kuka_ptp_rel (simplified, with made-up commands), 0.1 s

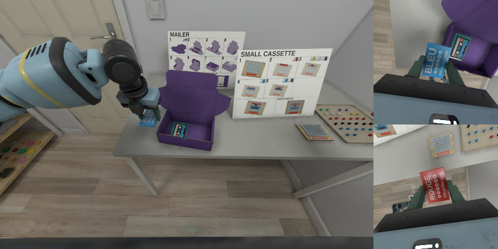R joints 141 91 -82 109 -87 102 -162, 419 -524 228, 25 -1 -97, 0 -100 1, 54. L joints 125 35 -84 104 84 -91 62, 541 133 133, 20 -4 -98, -13 -99 1, 54. Torso joints 332. Base. Camera 217 0 450, 67 0 -75, 0 -100 0

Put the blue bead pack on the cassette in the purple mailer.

R: GRIP(50.5)
L: PTP_REL {A1 -0.46, A2 -3.70, A3 -0.05, A4 -3.06, A5 -0.44, A6 0.06, A7 -0.03}
L: GRIP(50.7)
